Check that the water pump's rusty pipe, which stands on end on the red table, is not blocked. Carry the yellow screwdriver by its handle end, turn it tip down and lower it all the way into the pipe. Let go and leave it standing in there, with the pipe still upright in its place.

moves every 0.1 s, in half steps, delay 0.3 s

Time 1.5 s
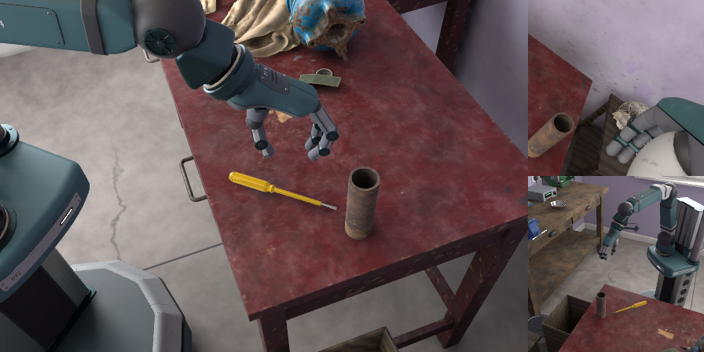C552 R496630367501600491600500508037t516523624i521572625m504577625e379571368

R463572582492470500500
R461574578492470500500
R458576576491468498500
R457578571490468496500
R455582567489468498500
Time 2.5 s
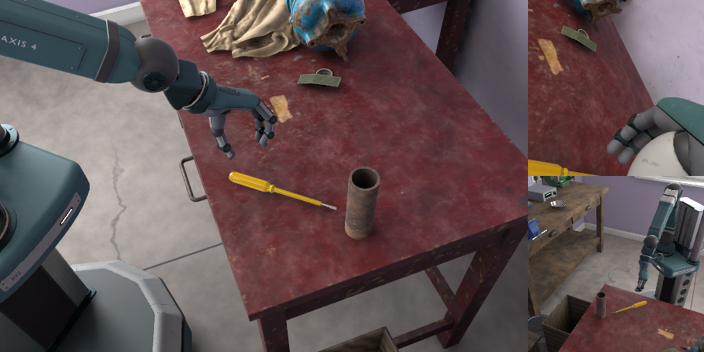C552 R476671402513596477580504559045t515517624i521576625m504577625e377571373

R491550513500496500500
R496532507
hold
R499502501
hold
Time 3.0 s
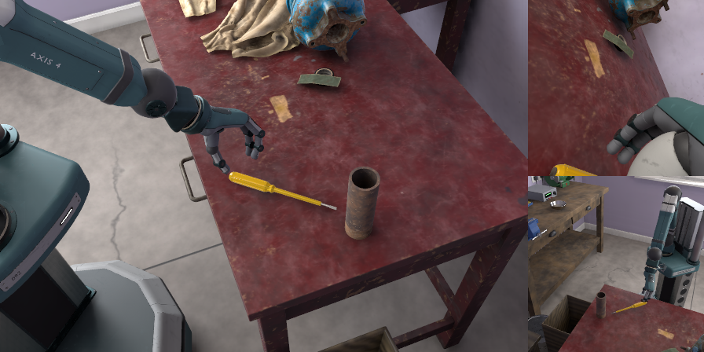C552 R472686407515596476576504565045t515517624i521576625m504577625e385573377

hold
R500502500
R501506499
R504510496
R505510494500502500500
R504508493
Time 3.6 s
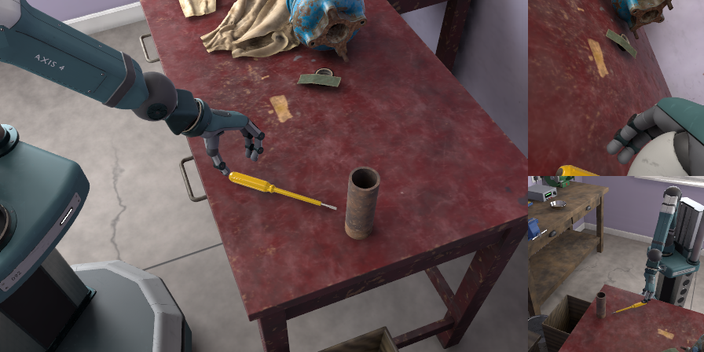C552 R472687407515596476576504565045t515517624i521576625m504577625e385573377

R503508494
R503510494
R503510494
R501510499
R500512500500500500500
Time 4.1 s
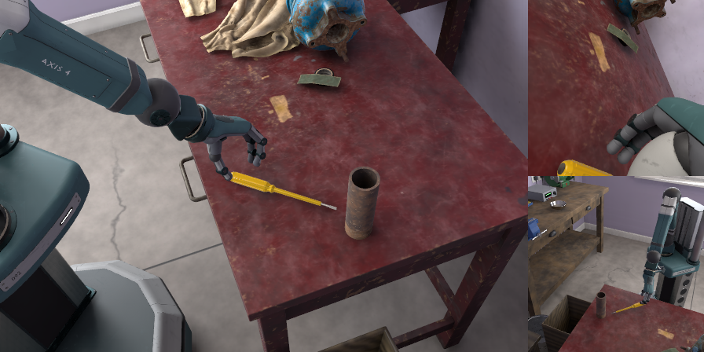C552 R473690406515596476576504564045t515517624i521576625m504577625e388574377

R500512500
R500510497
R500510500
R500510500
R500510500
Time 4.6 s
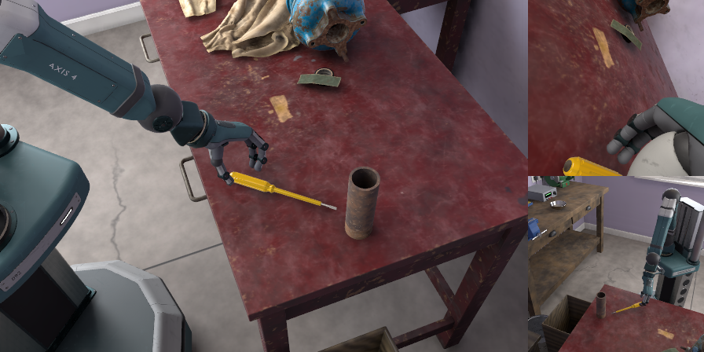C552 R473693405515596476576505564045t515517624i521576625m504577625e390575378

R499510499
R500510500
R500510500
R500510500
R500512500
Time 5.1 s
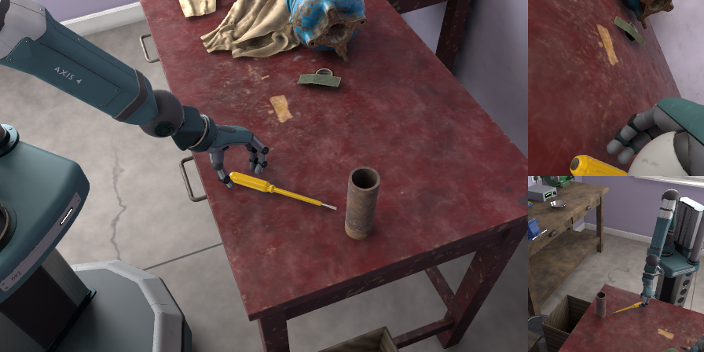C552 R473695405515596476576505564045t515517624i521576625m504577625e392575379

R500512500
R500510500
R499510499
R499514499i500501501
R499500499
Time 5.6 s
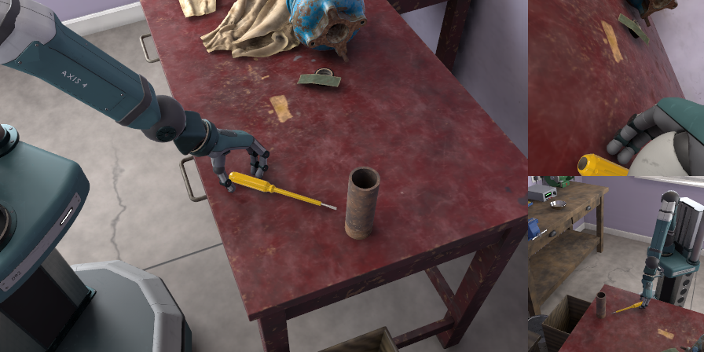C552 R474698405515596476577504564044t515517624i521576625m504577625e394576379

Ri501503501
hold
hold
hold
hold
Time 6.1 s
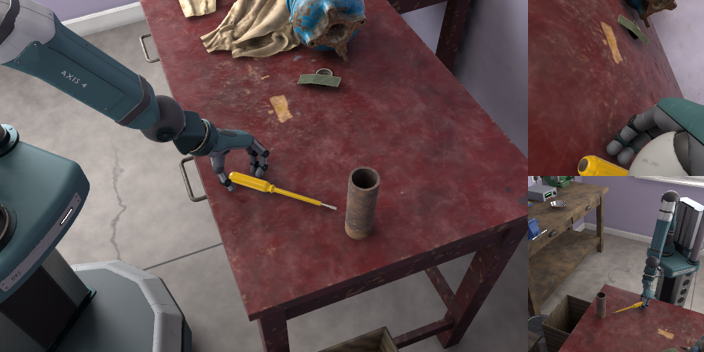C552 R473698406515596476577504564045t515517624i521577625m504577625e394576379

R501502499504506504500t500505500i500495500m500496500
R503502497506514508500
R503502497510520512500m500496500
R503502497512524514500t500503500i500495500m500496500
R503502497513526512500t500503500i500495500m500496500
R501502496513526512500i500495500m500499500
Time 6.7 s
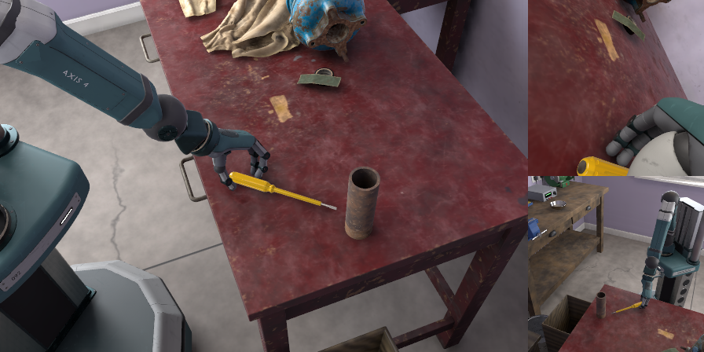C552 R474698406509597479582505558037t515521624i521573625m504573625e394577379

R501502496510522512500t500498500i500495500m500502500
R501502496508518510500i500495500
R500502497503510506500i500495500
R500502497502504504500i500494500
Ri500494500
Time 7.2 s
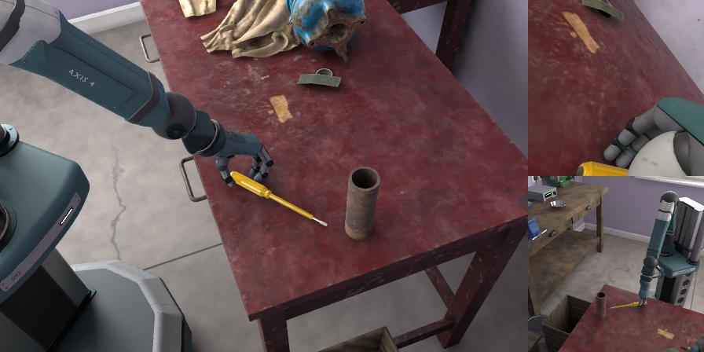C552 R474698406495599489591509540034t515521624i521567626m504572625e395577379

R500502497499500501500i500494500
Ri500494499
Ri500494499
R500500500i500494500
Rt500504500i500499500
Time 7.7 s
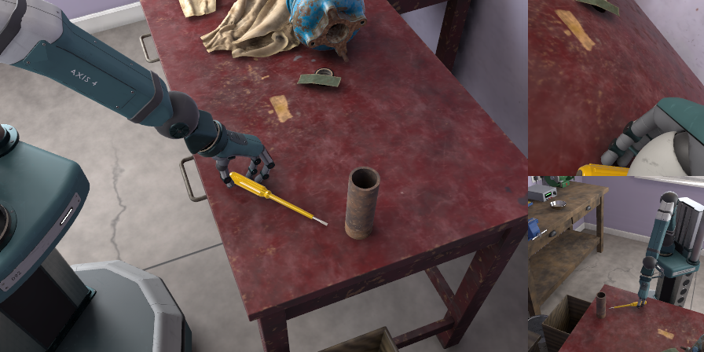C552 R474698405493599490592510539031t515520624i521559626m504573625e396577379

Rt501512498i500496498m500497499
Rt501518497i500493496m500495499
Ri499491496
Rt501514497i499488496m500495500
R500500500i499486495
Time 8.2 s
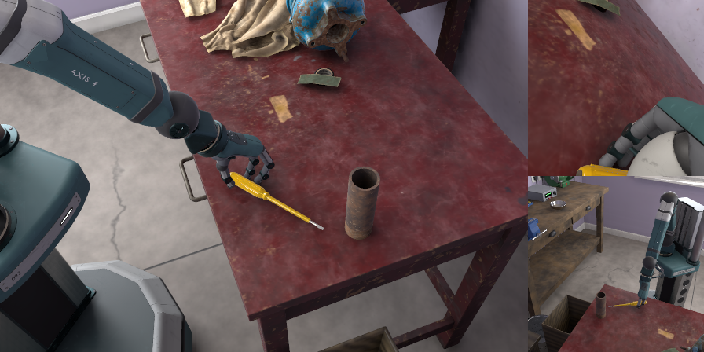C552 R474698405493599490592510539024t515525624i521557625m504571624e396577379

Rt502514497m500496499
Rt502515496i499485495
Rt502516496m500497499
hold
hold
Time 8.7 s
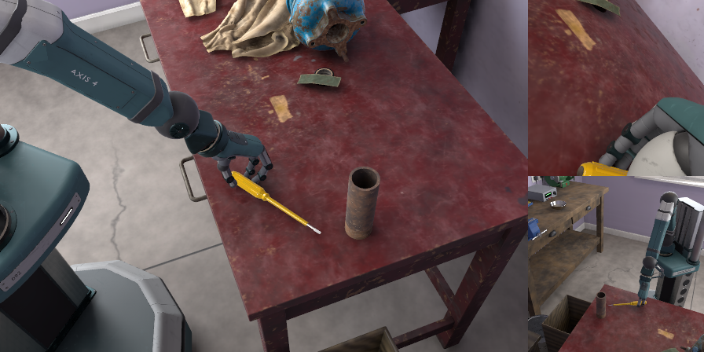C552 R474698405493599490592510539020t514526624i522555625m504566624e396577379

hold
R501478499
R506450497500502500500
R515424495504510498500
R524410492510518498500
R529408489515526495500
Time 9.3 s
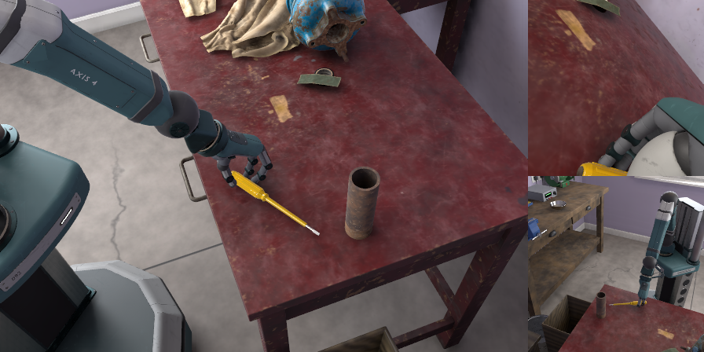C552 R474695405493599490592510539020t514525624i522555626m504566624e393576378

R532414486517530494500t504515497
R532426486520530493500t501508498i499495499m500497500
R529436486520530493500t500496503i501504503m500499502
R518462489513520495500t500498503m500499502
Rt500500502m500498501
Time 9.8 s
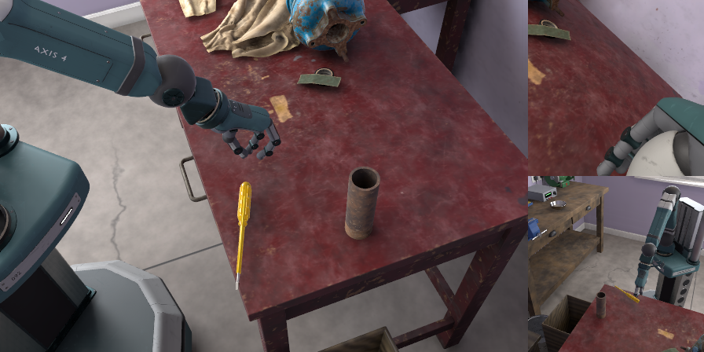C552 R481672404496600503598503520004t515536622i521546623m504564623e382572374

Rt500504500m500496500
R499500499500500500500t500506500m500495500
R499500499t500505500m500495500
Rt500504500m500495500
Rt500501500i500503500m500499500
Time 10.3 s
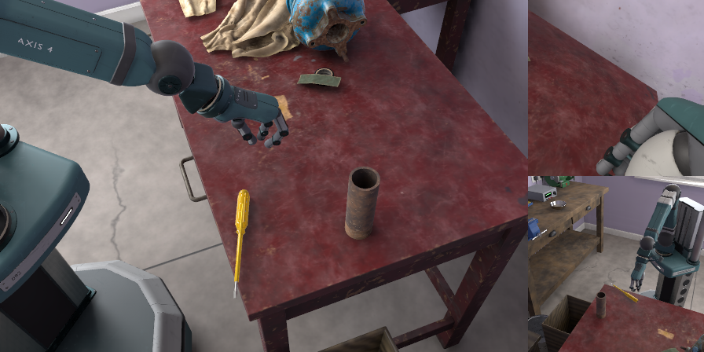C552 R484666402499599511600500509003t515537624i522550625m504560625e381571373

R494514489500502500500t500486500i501519501m500512500
R483534474499504501500t500482500i501519501
R473556462497506503500t500482500i499516500m500514500
R468570455497506506500i499509499m500509500
R470570456496506507500i499505499
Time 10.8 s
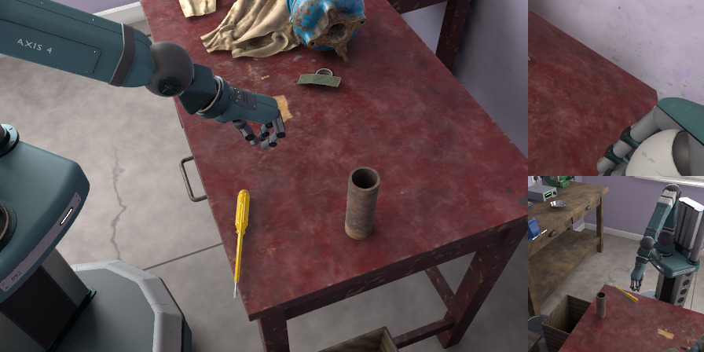C552 R483668401499599511600500508011t515534625i522559626m504561625e381571373

R474564463496502507500
R482554473496502504500
R488546481497502503500
R492530490
R498512496499500501500
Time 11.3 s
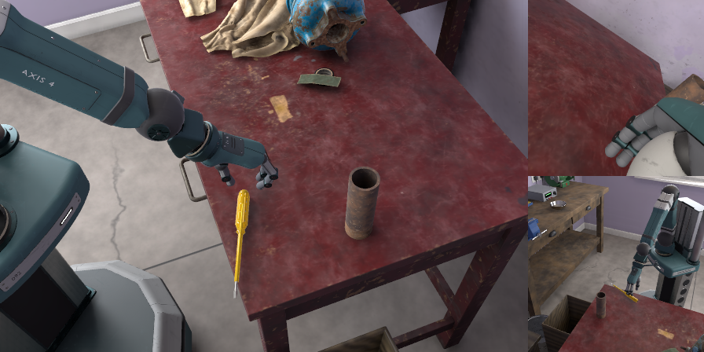C552 R475685391494600508600505504038t515520625i521573626m504573625e386573372

hold
hold
hold
R499502499
R497506500
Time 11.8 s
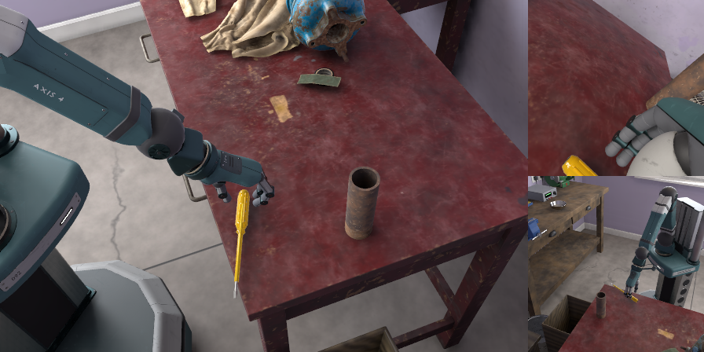C552 R474690389493600507600507503038t515520625i521573626m504573625e388573372

R497510500
R499510501
R499510501
R499512501500498500500
R497512500
R499510501
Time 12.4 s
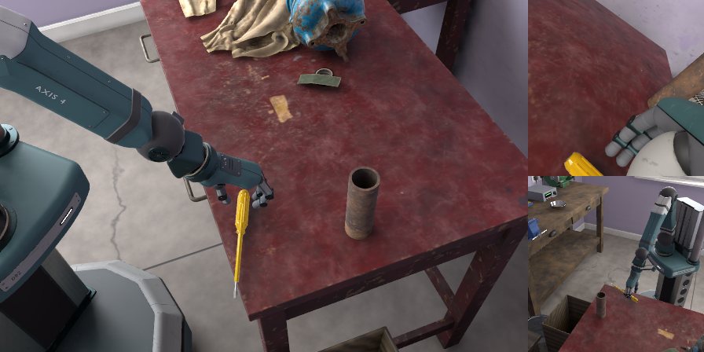C552 R474692389493600507600507503038t515520625i521573626m504573625e389574372

R500510500
R500510500
R500510500
R500510500
R500512500
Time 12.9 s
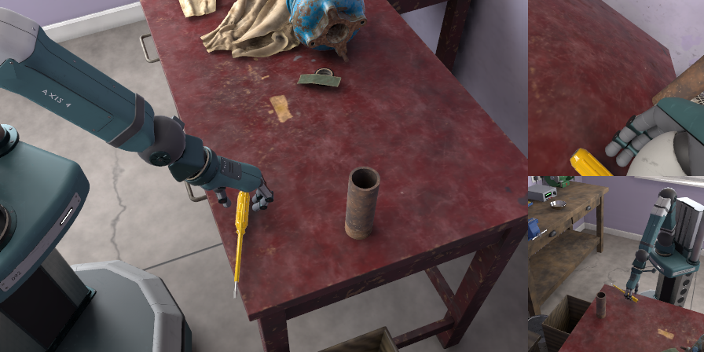C552 R474695389493600507600507504038t515520625i521573626m504573625e391575373

R500510500
R500510500
R499510499
R499512499
R499514499
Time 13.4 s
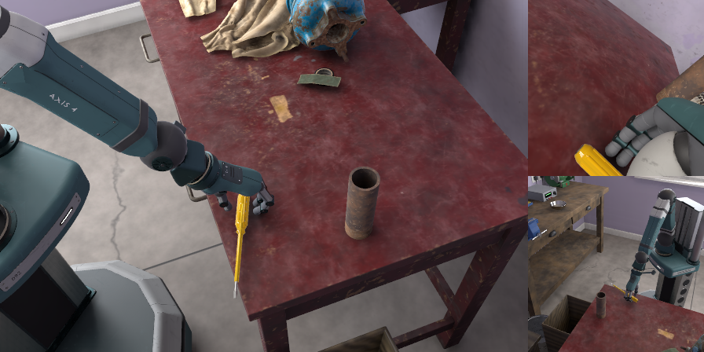C552 R474698389493600507600507504038t515520625i521573626m504573625e394576373

R499500499
hold
Rm499501502
hold
R500500500500500500500m499501501
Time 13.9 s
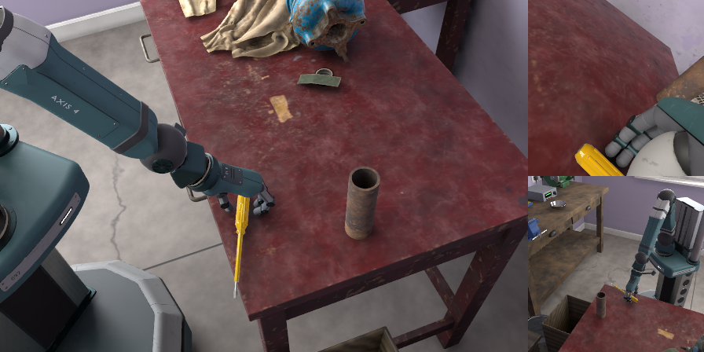C552 R474698389494600507600506504038t515520625i521573625m504573625e394576373

Rm500502501
Rt500506500i500495500m500495500
R500504500
R500504500500502503500t500506500i500494500m500494500
Rt500506500i500494500m500494500
R497504500500500503500t500505500i500495500m500495500
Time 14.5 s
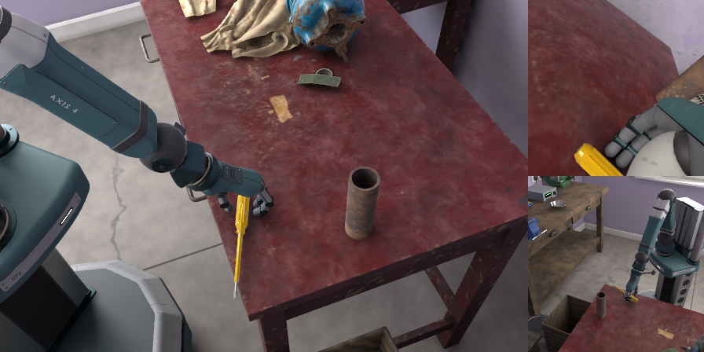C552 R474698389494600507600506504031t515524625i521570626m504570626e394576373

R497502500499500504500t500505500i500494500m500495500
R499502501t500501500i500499500m500495500
R499502501500500503500m500495500
R499502501500500503500t500506499i500496499m500500499
Rt501514496i499492498m500499499
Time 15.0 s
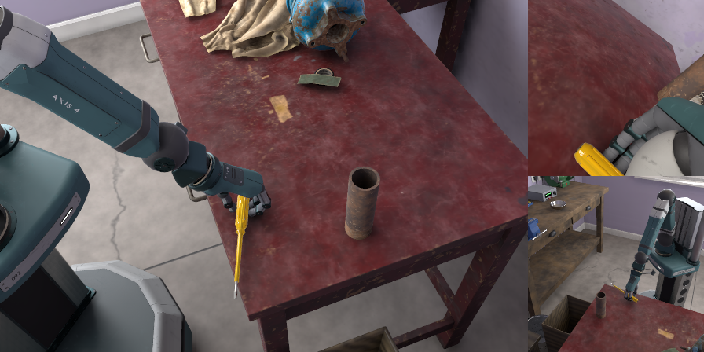C552 R474698389492599507600508504020t515528625i521564626m504563625e394576373

Rt502520494i499488497m500498499
Ri499488496m500495498
Rt502518494
Rm501494498
hold
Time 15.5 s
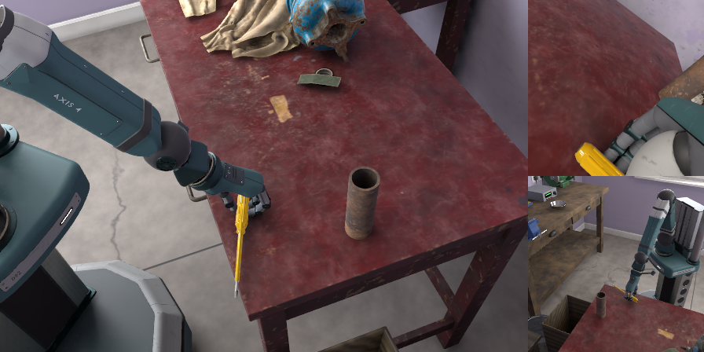C552 R474698389491599507600509504016t515531624i521563626m504562625e394576373

hold
R501478499
R504452498500502500500
R513424498504506496500
R520410496507512493500
R528404493512518490500
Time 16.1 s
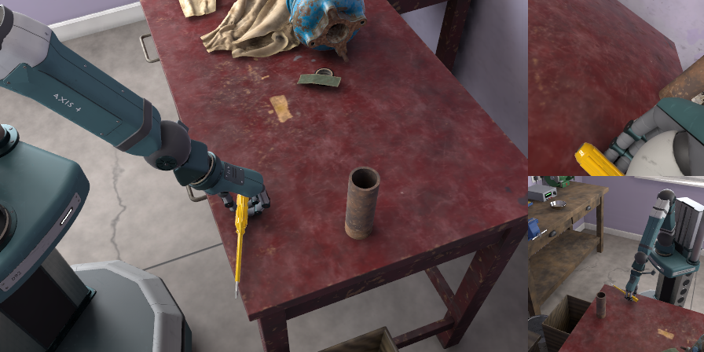C552 R474695389490599507599510503016t515531624i521562625m504562625e391575373

R531404490516524485500
R531414490519526482500
R529424492519524479500
R528430490522524479500
R529434489522524479500
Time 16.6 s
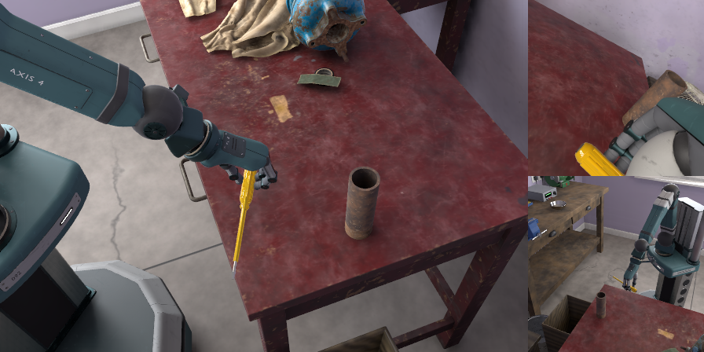C552 R481672388502598517599500488016t515531624i521562625m504562625e377570370

R529436489522524479500
R532436489523522481500
R532436489523522481500
R533438487525520479500
R533440487525520479500
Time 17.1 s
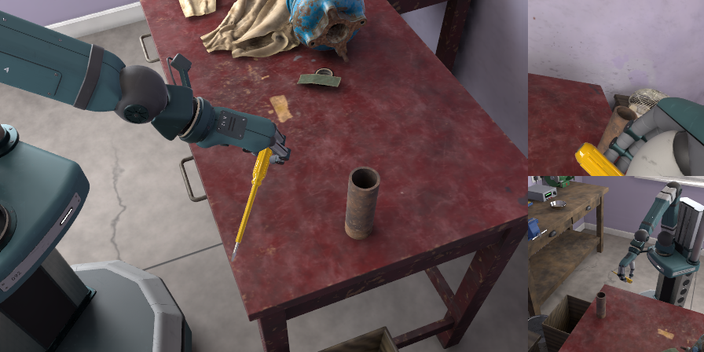C552 R489653386525591533593487466016t515531624i521562625m504562625e370569369

R536442487525518479500
R536442487526518478500
R536446487526516478500
R535448486527516479500
R535450486529514477500
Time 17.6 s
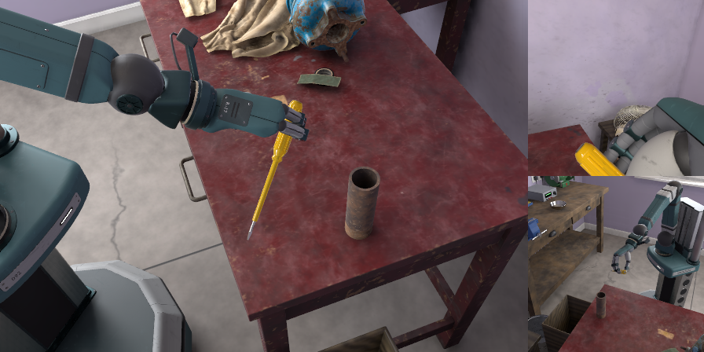C552 R499636384548575546582481446016t515531624i521562625m504562625e369569369

R535454486529514477500
R535456486529512477500
R533460487529510477500
R532466489529508477500
R531470487530508476500
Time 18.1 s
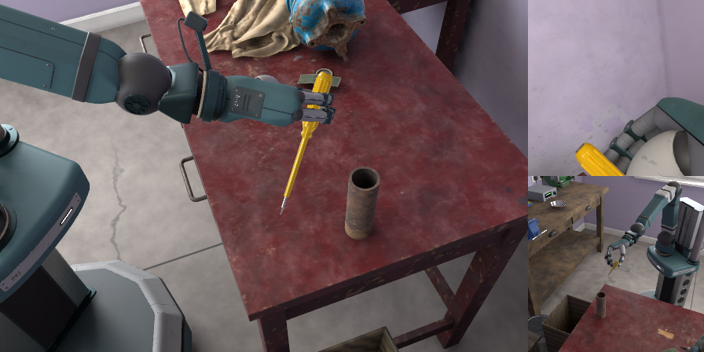C552 R510622381567550555570482431016t515531624i521562625m504562625e373570369

R532474486530506476500
R529478486529504477500
R528482487527504479500
R526490489523502481500
R524498489520502483500
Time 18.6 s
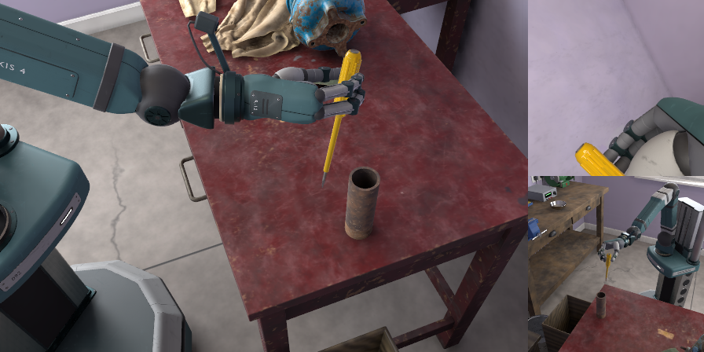C552 R519613378578520559562488422016t515531624i521562625m504562625e381571368

R518510492516500488500
R511518494511500491500
R506516497
hold
hold
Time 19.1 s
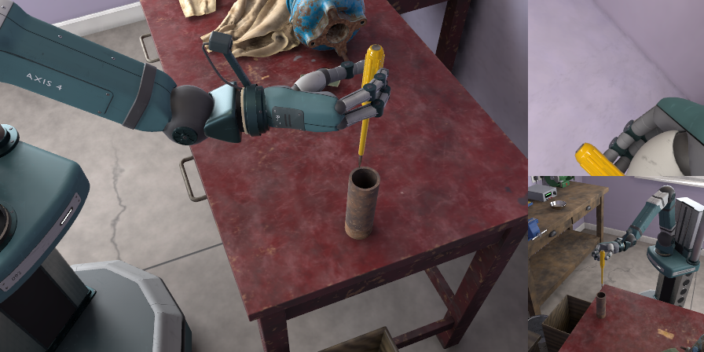C552 R525611376580497560560495420016t515531624i521562625m504562625e390574368

hold
R503514500
R506528503
R506536503
R501538501501500499500
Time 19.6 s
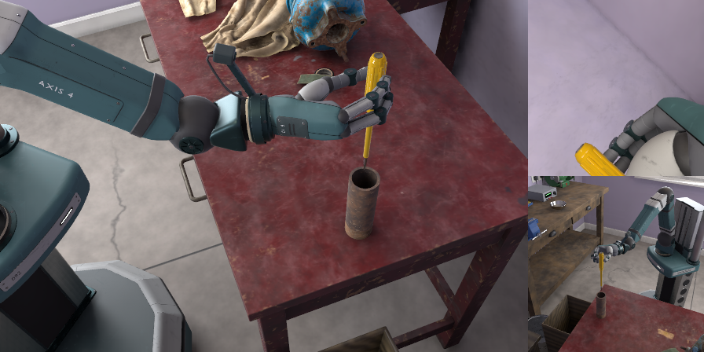C552 R525614376580496560560495420016t515531624i521562625m504562625e391575368

R499538499
R499544499
R499554499
R500564500
R500570500
